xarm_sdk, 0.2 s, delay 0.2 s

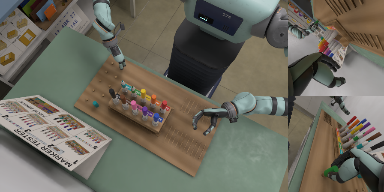R 419 -280 63, 0 0 -100, 52 85 0, 13, tips 13 24 104, 18 50 106, 3 50 105. L 518 168 148, 100 0 1, 0 100 7, 26, tips 13 -20 105, 18 -59 105, 4 -59 106. Base. Camera 747 77 922, -28 -20 -94, -54 84 -2
right.set_servo_cartesian([419.0, -279.9, 63.0, -179.9, 0.0, 148.5])
right.set_gripper_position(140)
right.move_thumb(12.8, 24.2, 104.2)
right.move_index(17.9, 49.8, 105.6)
right.move_middle(3.4, 50.3, 105.4)
left.set_servo_cartesian([518.4, 167.6, 148.1, 78.1, 85.9, 78.1])
left.set_gripper_position(279)
left.move_thumb(12.8, -19.7, 104.8)
left.move_index(17.7, -58.7, 105.3)
left.move_middle(3.7, -58.8, 105.8)
base.move(0.0, 0.0, 0.0)

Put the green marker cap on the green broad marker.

right.set_servo_cartesian([442.0, -249.0, 132.7, -179.7, 0.0, 145.2])
right.set_gripper_position(0)
right.move_thumb(13.5, 30.9, 102.7)
right.move_index(17.5, 45.9, 104.2)
right.move_middle(3.5, 47.6, 104.5)
left.set_servo_cartesian([518.4, 167.9, 148.1, 78.3, 85.9, 78.3])
left.set_gripper_position(281)
left.move_thumb(12.9, -19.7, 104.9)
left.move_index(17.7, -59.1, 105.3)
